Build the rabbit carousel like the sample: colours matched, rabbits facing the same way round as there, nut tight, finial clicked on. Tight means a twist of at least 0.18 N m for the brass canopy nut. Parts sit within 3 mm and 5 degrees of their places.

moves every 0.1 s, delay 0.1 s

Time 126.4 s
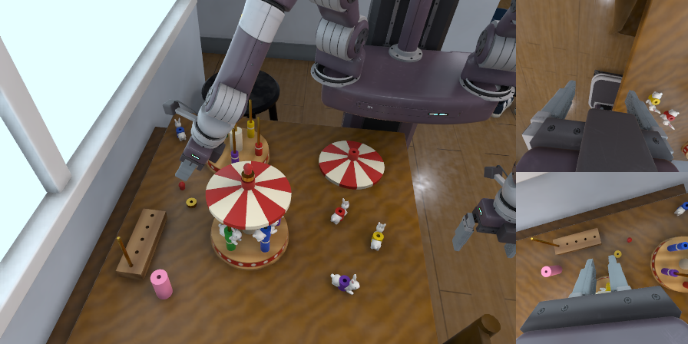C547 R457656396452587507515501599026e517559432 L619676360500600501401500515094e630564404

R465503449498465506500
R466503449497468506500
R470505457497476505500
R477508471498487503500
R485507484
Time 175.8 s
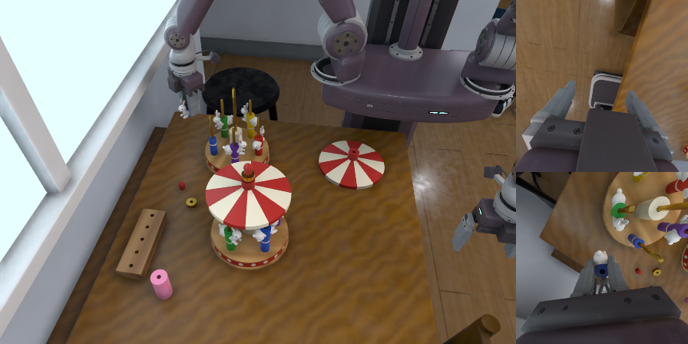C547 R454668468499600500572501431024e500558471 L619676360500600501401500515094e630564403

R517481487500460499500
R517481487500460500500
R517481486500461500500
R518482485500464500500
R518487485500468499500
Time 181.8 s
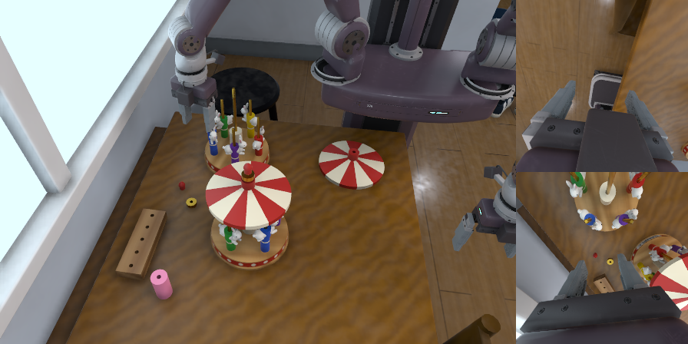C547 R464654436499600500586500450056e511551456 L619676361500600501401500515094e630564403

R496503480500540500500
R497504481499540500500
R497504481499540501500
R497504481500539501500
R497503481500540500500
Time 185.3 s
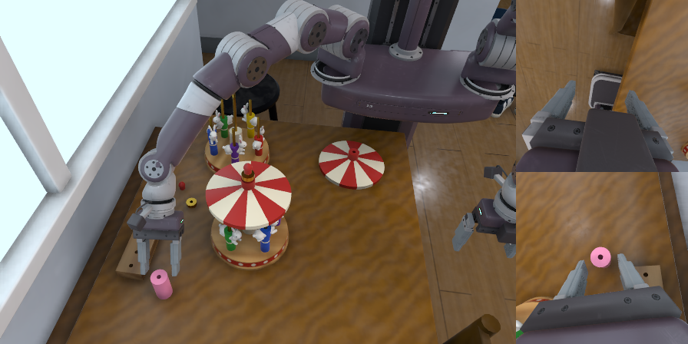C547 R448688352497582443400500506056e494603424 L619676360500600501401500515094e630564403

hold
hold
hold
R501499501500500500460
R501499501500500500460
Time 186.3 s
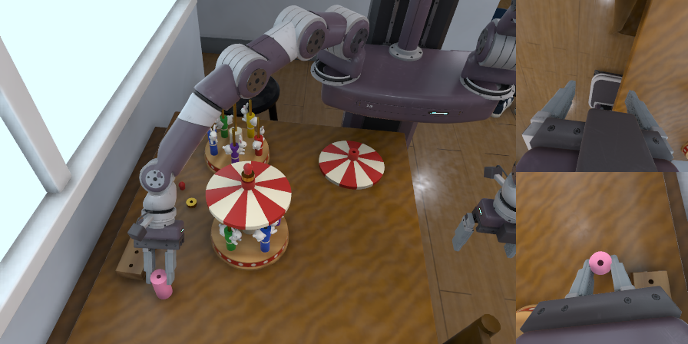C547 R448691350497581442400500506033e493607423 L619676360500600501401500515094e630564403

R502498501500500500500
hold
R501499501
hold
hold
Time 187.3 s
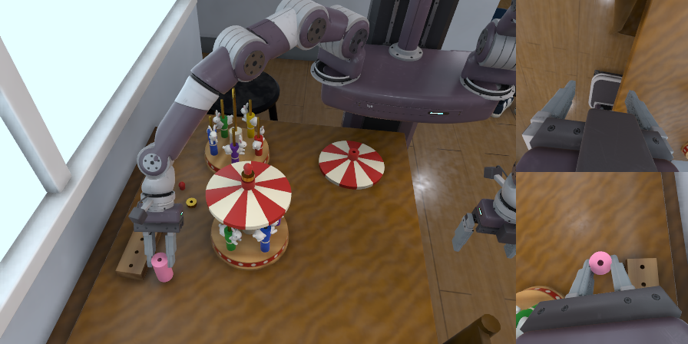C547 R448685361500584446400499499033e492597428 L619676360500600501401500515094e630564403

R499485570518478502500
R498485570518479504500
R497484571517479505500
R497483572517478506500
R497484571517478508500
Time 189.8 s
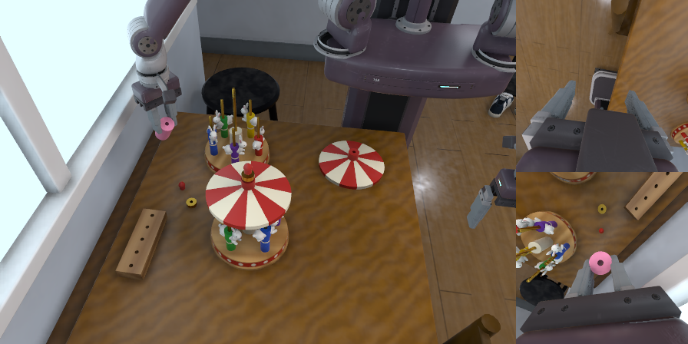C547 R444651433499600499425499433033e493550452 L619654360500600501401500515094e630544404

R502483501e498482499 L501484501e499483497
R502491501 L501492501e499491497
hold
hold
hold
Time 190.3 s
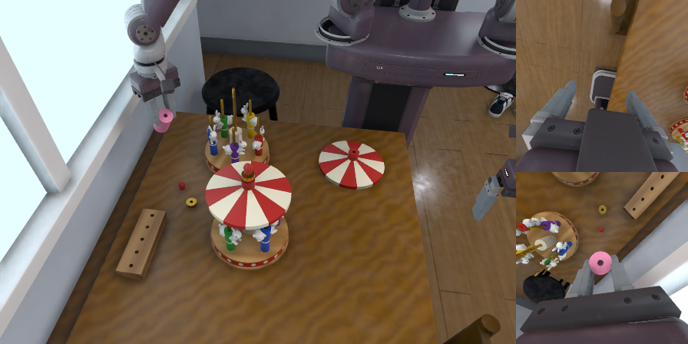C547 R444646433500600500425499433033e493543452 L619649360500600501401500515094e630537403

hold
R508486506498502499500
R517476511496505497500
R529475519491511493500
R538479524487516490500
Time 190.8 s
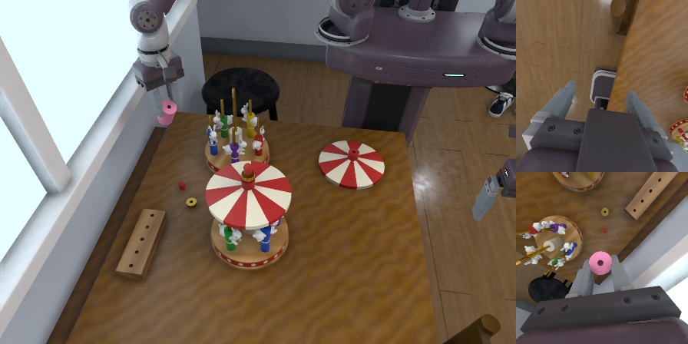C547 R448640435502600495422498437033e496538454 L619649360500600501401500515094e630537403

R542482527484519489500
R543483528483519490500
R543483527482519491500
R542482526482519492500
R541482526482519493500
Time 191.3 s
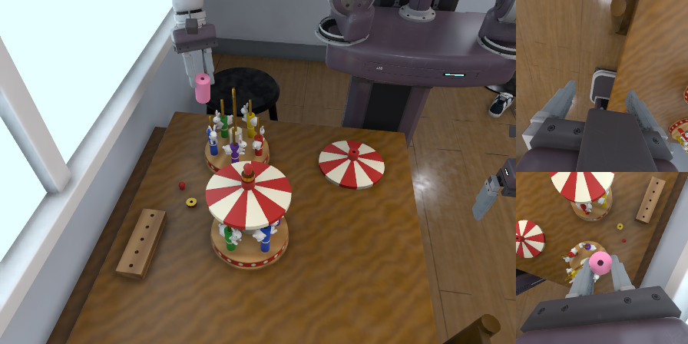C547 R469631449511592463406498467033e506527471 L619649361500600501401500515094e630537403

R539484526483517495500
R531492521488512497500
R521501514494506498500
R511504507
hold
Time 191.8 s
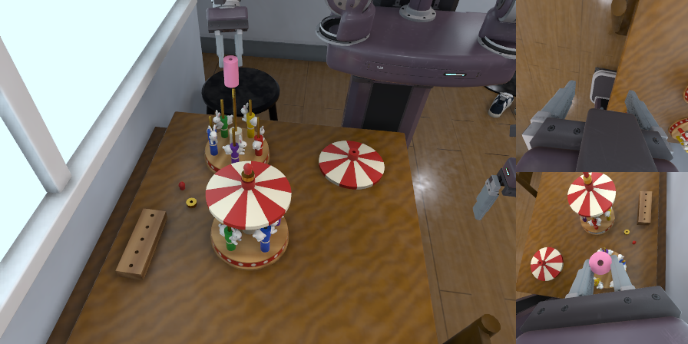C547 R484628460505582443401499489033e517523483 L619649361500600501401500515094e630537403

hold
hold
hold
R502501501
R502504501
R501505501500501500500
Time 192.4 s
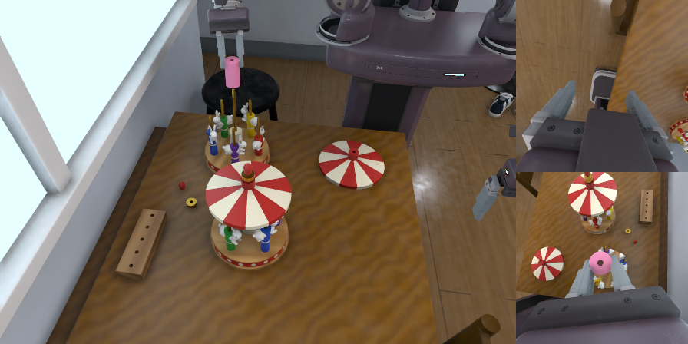C547 R485628460506582443401499489033e517523484 L619649361500600501401500515094e630537403

R501504501
R501504500
R501504500
R501505501
R501505501
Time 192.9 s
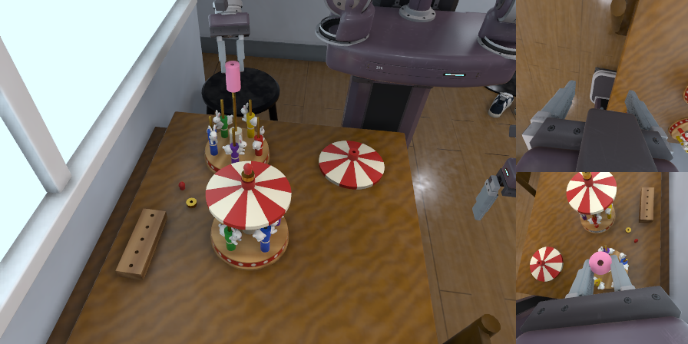C547 R485631460506582443401499489033e515525484 L619649361500600501401500515094e630537403

R501504501
R501504501
R501504501
R501504500
R501504500
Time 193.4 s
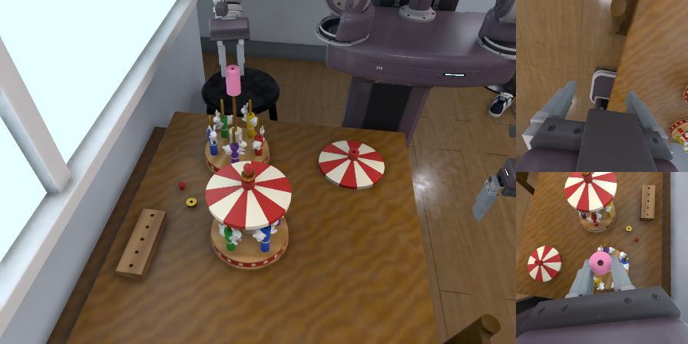C547 R485634460506582443401499489033e513527485 L619649361500600501401500515094e630537403

R502505501
R502505501
R501504501
R500504500
R501504500
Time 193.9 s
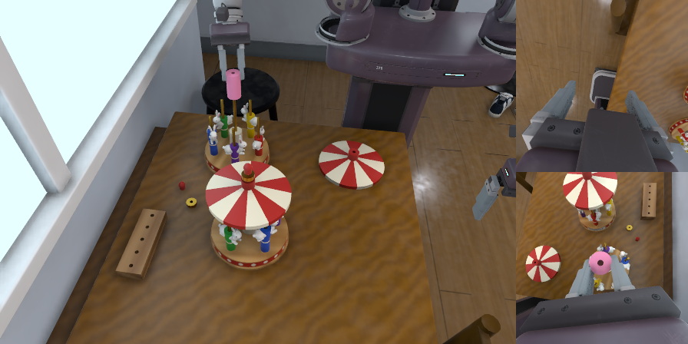C547 R485637460506582443401499489033e511528485 L619649361500600501401500515094e630537403

R501504501
R501504501
hold
hold
hold
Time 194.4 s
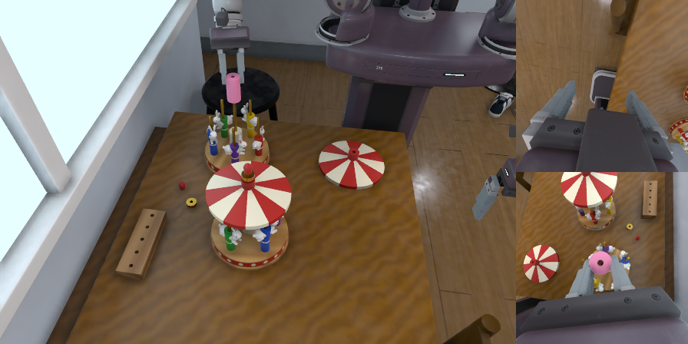C547 R484640460506582443401499489033e509530486 L619649361500600501401500515094e630537403

R502511500
R502525500
R500533501499500500500
R501535501
R501536501
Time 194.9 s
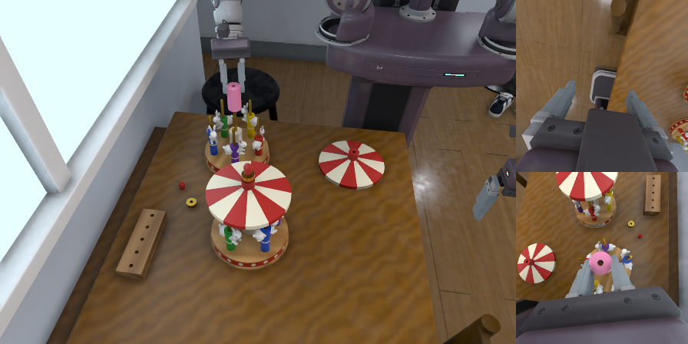C547 R484649460506582442401499489033e504537487 L619649361500600501401500515094e630537403

R501534500
R501530500
R502524501
R501514501
hold
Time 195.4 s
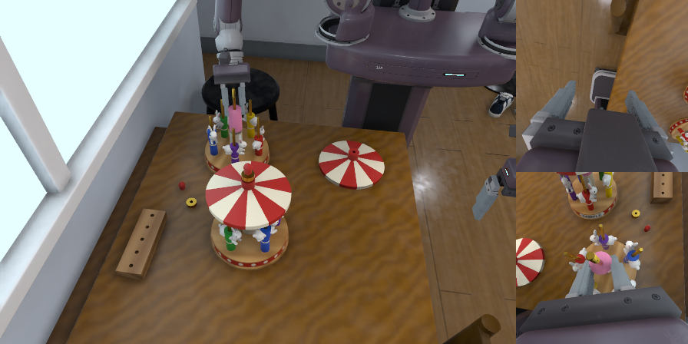C547 R484666460506581442401500489033e496552490 L619649361500600501401500515094e630537403

hold
hold
R501499500501500500515
hold
hold
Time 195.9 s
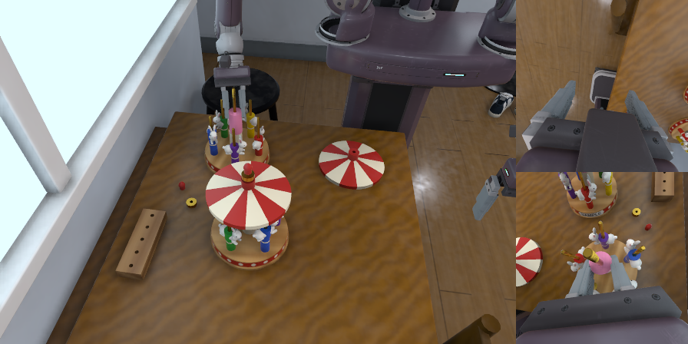C547 R484667460506582442401500489040e496553490 L619649361500600501401500515094e630537403

R501499501
R501497502 L500498501
R500486510501498500500 L497494507
R499472520503494501500 L492491515501500500500
R500463527507486502500 L483499529503501500500
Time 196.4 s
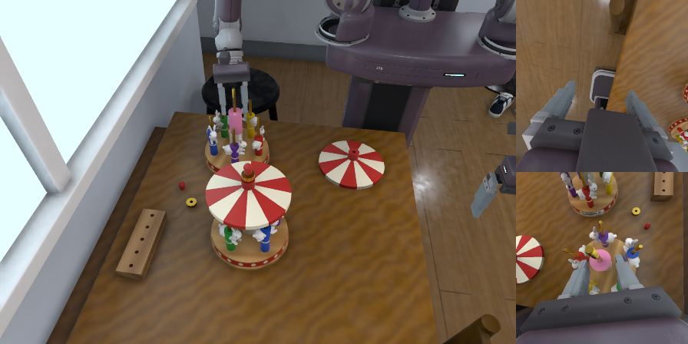C547 R484663462507582444401500487048e497551490 L618648362500600501401500515094e630536404

R501460528512478503500 L475511541505501500460
R500463521514475504500 L470519547506501499460
R497471511514475505500 L468522549507501499460
R488486499513474506500 L468522550507502499500
R479501489513474508500 L468522551507502500500
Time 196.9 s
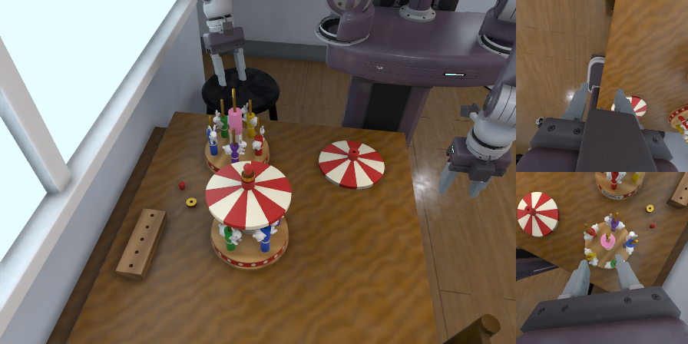C547 R483646472517593468413499451048e505533486 L603655384502599510401501517050e620536409

R474512484512473510500 L468522551507502500500
R474516483511472512500 L467522551508501499500
R474518483510472513500 L468521553513501498500
R474518482508472514500 L469521554517501498500
R474521477505469510500 L469520553519502498500
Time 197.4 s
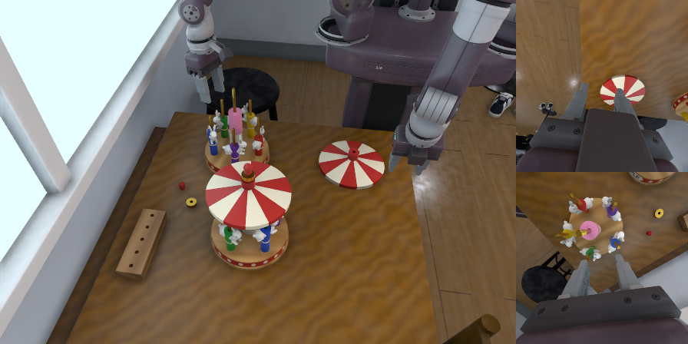C547 R469654463507600495448500415048e500535471 L586666411507596526402502520050e603545415

R476524472502466506500 L468520553520502497500
R478527467500463503500 L468520553519501497500
R481528462499461501500 L470519551517500498500
R487528458499460500500 L479518541511500499500
R493527456499460501500 L488516528506500500500
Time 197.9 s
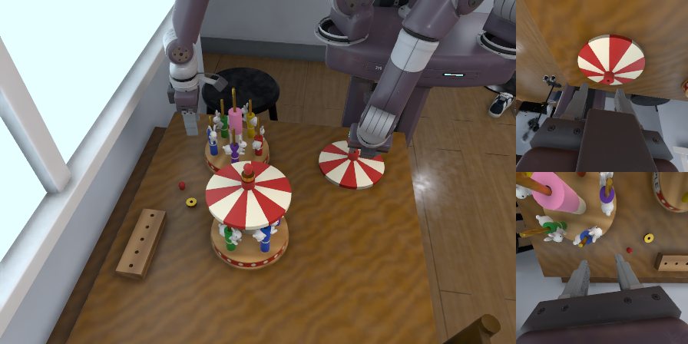C547 R456667446501600500511500401048e491549458 L570677438514583554403502522050e586563421

R498526456499460501500 L495510514
R501526454499460501500 L499504505
R503527451499462500500
R504528451499465500500 L501499501500500501500
R503527461498476501500
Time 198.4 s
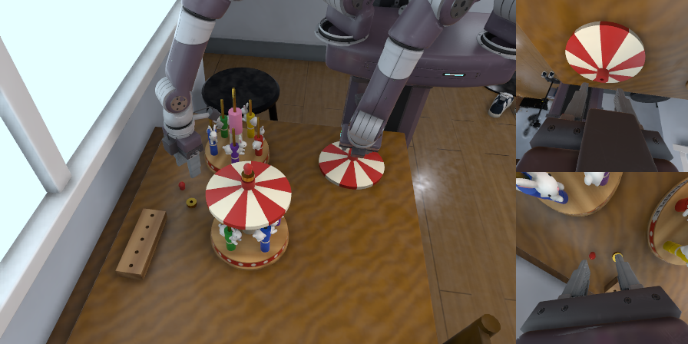C547 R455682421500600501573500431048e489565441 L568681443514582556403501522050e582569423

R502524475498489501500
R502514489498496501500
hold
R501499501
hold
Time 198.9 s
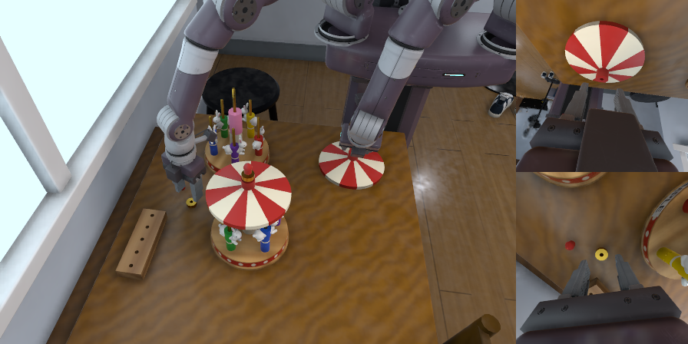C547 R456690411499600499583500445048e490576434 L568681443513582556403500523050e582568424

hold
hold
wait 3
L504511509
L506524518
L506528521
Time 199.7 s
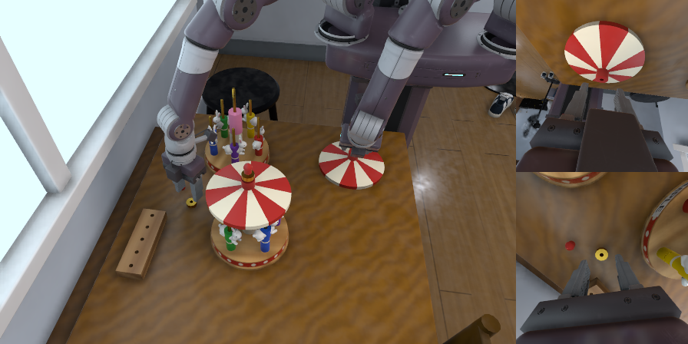C547 R456690411499600499583500445048e490576434 L568682444513582556403500523050e582570424

L505523517
L504513510
hold
hold
hold
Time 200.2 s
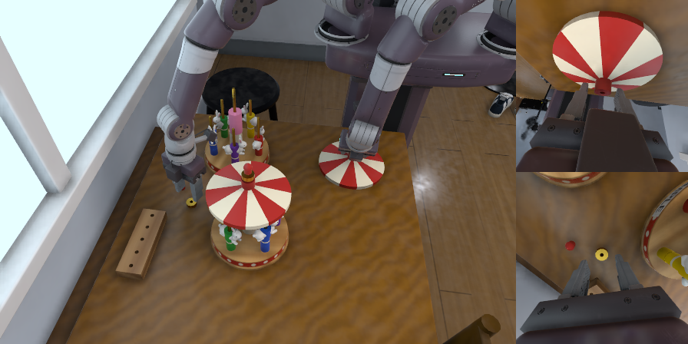C547 R456690412499600499583500445048e490576434 L570692451514582556403501523050e580578427

L501499501500500500460
L501500501500500500460
L501500501500500500460
L501500501499500500490
L501500501499500500490
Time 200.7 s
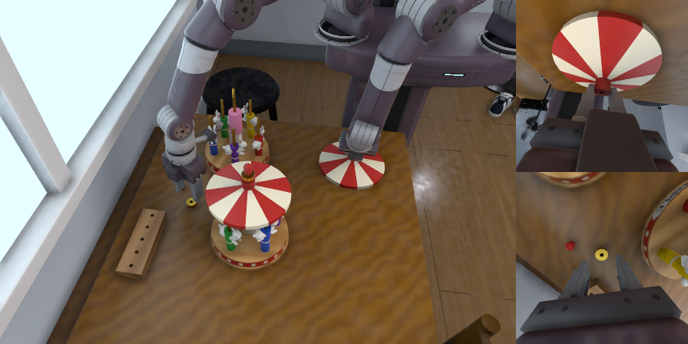C547 R456690412499600499583500445048e490576434 L570692451514582556403501523029e580578427

L501500501500500500490
hold
hold
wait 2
R501488501 L499485499
R500478500 L498471498
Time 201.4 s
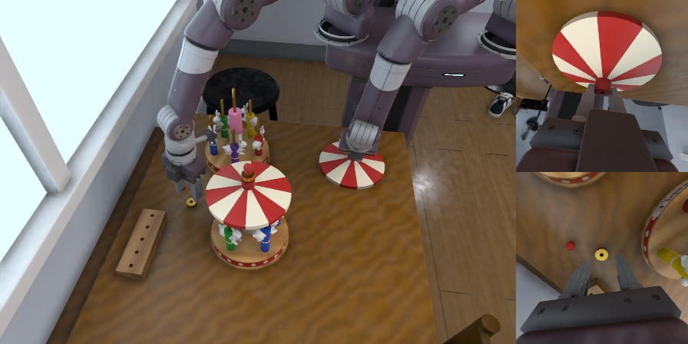C547 R456690412499600499583500445048e490576434 L570692451514582556403501523029e580578427

R499483500 L498472499
R499495500 L499482500
R498500499 L499491500
hold
hold
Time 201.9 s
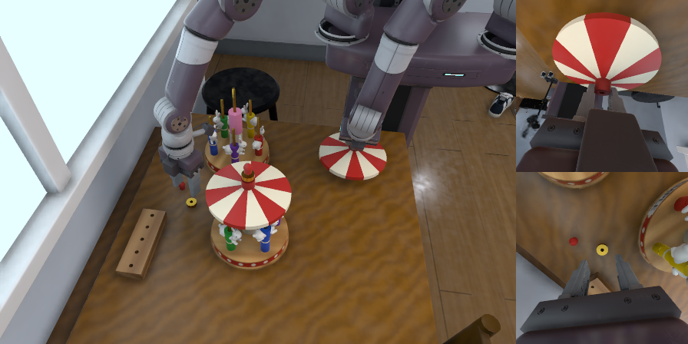C547 R455685411499600499583500445048e490572434 L569682450514582556403501523028e581568428

hold
hold
hold
R501499501 B496500500
B483501501
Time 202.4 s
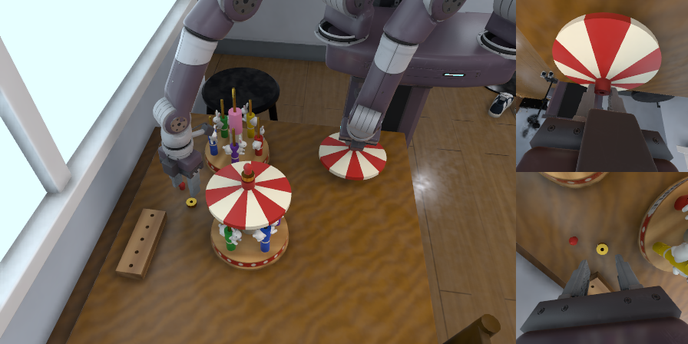C547 R455685411499600499583500445048e490572434 L569682450514582556403501523028e581568428

R501499502500500500500 B468501503
B458501503
B458501503
B468501502
B485501501
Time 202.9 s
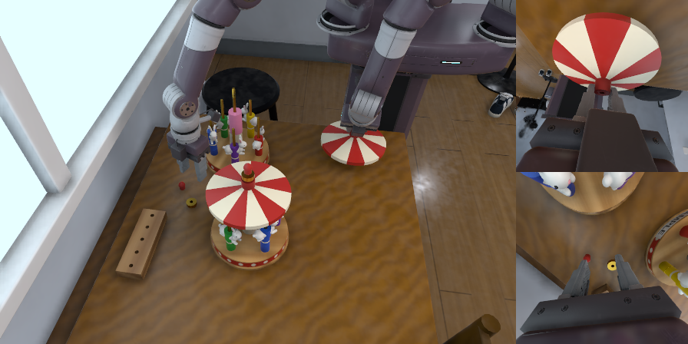C547 R458685426499600499584500445048e493571449 L572682466513582556402501522028e584568444

hold
R500502493
hold
hold
hold
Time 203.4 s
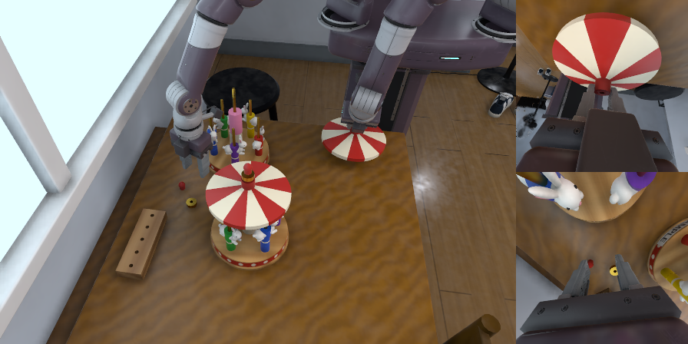C547 R459686427499600500584500445048e494572452 L572682468513581556402501522028e585568446

hold
hold
hold
hold
hold
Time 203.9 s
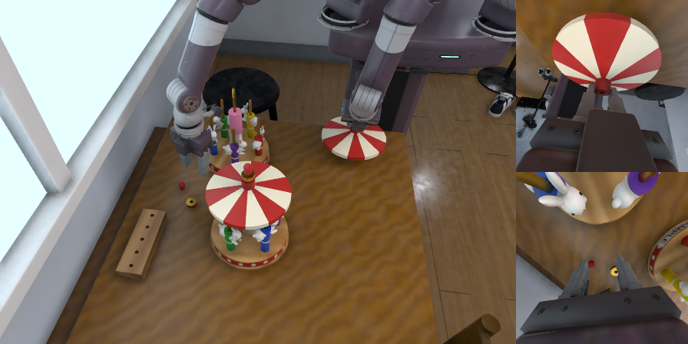C547 R459685429499600499584500445048e494572452 L573682469513582556402501522028e585568447

R497490509500501500500
R492482519500503500500
R484485535500508500500
R478494549500513500500
R477500558500516500500
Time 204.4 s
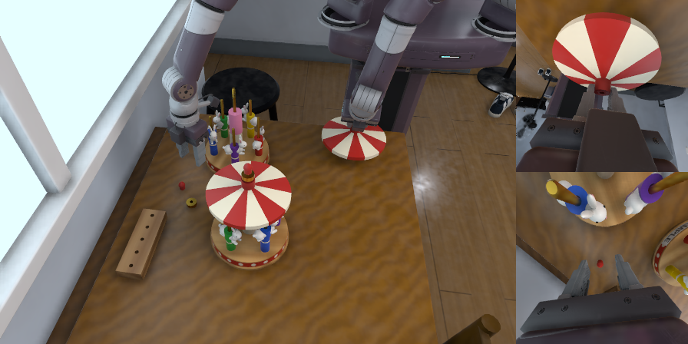C547 R455681436499600499581500441048e492568457 L573682469513582556402501522028e585568447

R480501561500517500500
R489501562500518500500
R499501563501518501500
R510501562501518501500
R519501561501518500500
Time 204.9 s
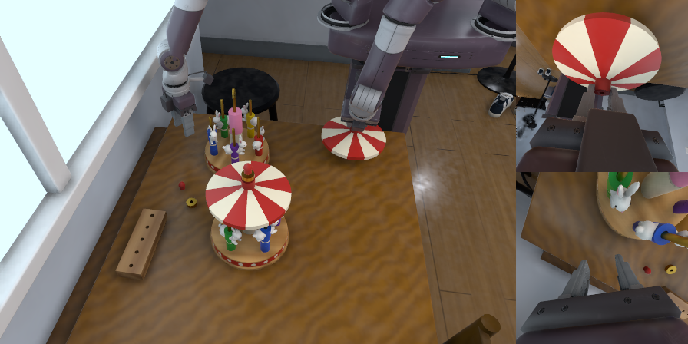C547 R447682468499600499559499419048e486566477 L572682469513582556402501522028e585568447

R526501559501517500500
R528502555500515500500
R522506541500510500500
R515510526501505500500
R507508512
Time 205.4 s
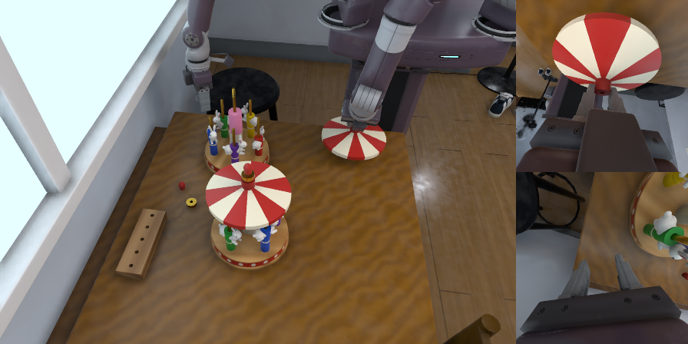C547 R458683496499600498535499406048e487563496 L573682469513582556402501522028e585568447

hold
hold
R502499500
B500500499
B500503490
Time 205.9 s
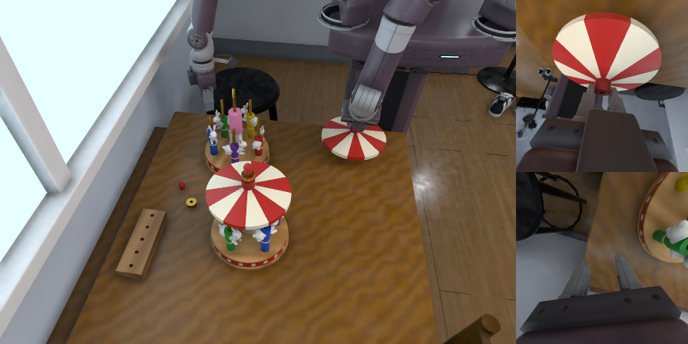C547 R460686499499600500533500406048e487564498 L573682469513582556402501522028e585568447

B500509475
B501515457
B501519444
B501521436
B501521435
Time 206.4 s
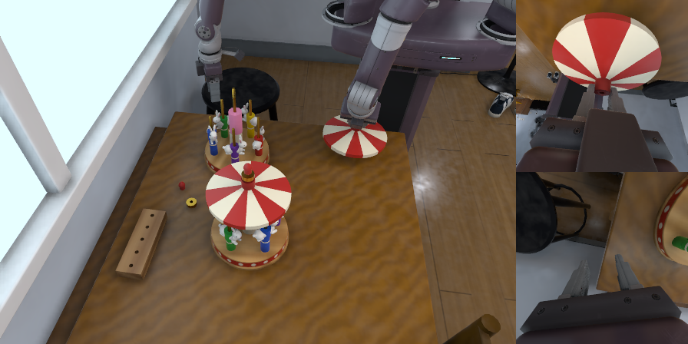C547 R466686514499600500523500403048e493564510 L575682471519582554406501533028e585568448

B502520439
B502517450
B501511466
B500505484
hold
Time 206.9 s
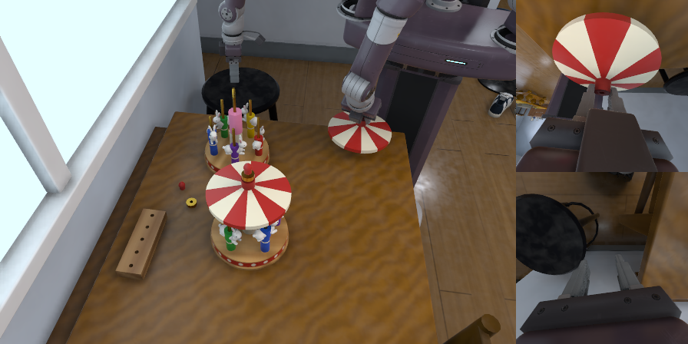C547 R481686539498600500503500400048e506564529 L579682475529582549414501551028e584568450

hold
hold
R502498499500500500500
hold
hold
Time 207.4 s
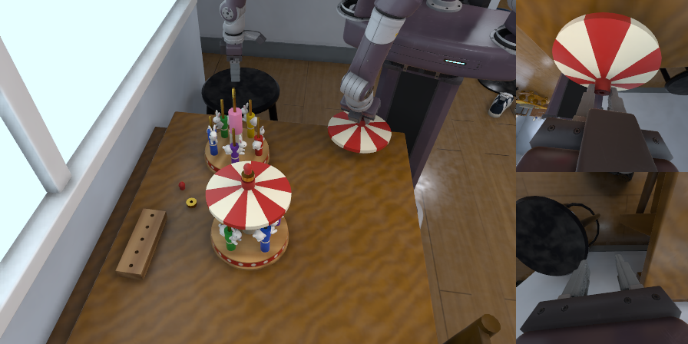C547 R481686540499600500502500400048e506564530 L578682476530582549414501551028e584568451

hold
hold
B497499500
B487495499
B475490499
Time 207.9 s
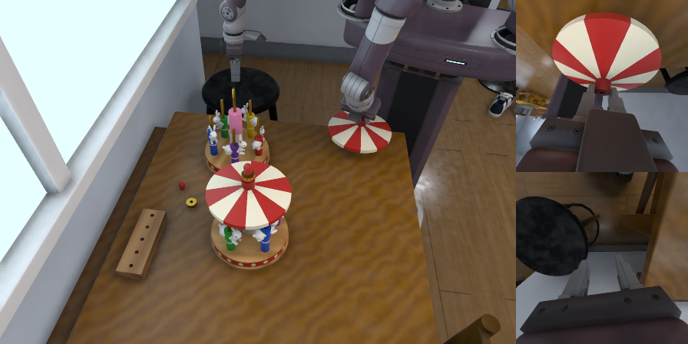C547 R481686540499600500502500400048e507564530 L579682476530582549414501551028e584568451

B471488499
B478491499
hold
hold
hold
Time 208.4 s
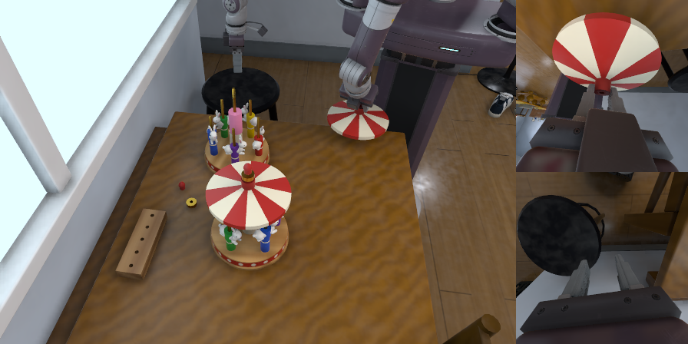C547 R482686554499600499502499400048e508564542 L580682490530582548414501552028e584568463

hold
hold
hold
hold
hold
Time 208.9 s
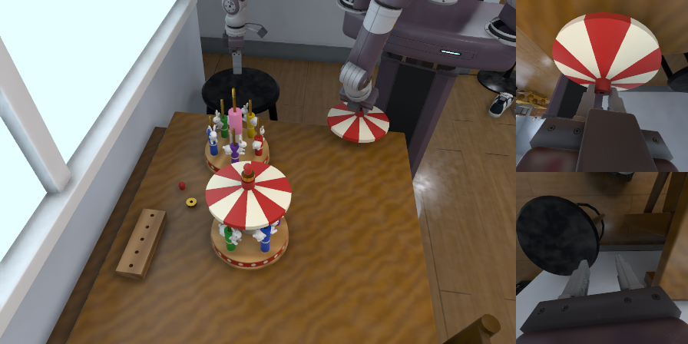C547 R482686551499600500502500400048e507564541 L579682487530582549414501551028e584568462

hold
L495492494500497500500
L488487489500491500500
L478492482500481500500
L470501476500471500500
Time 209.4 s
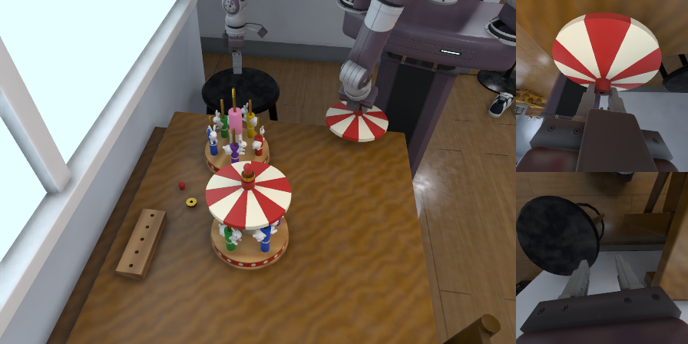C547 R482686551499600500502500400048e508564541 L577679485527582551411501546028e585566460

L466506472500465500500
L464508470500463501500
L464509469500463501500
L464509469500463500500
L465509469500464500500
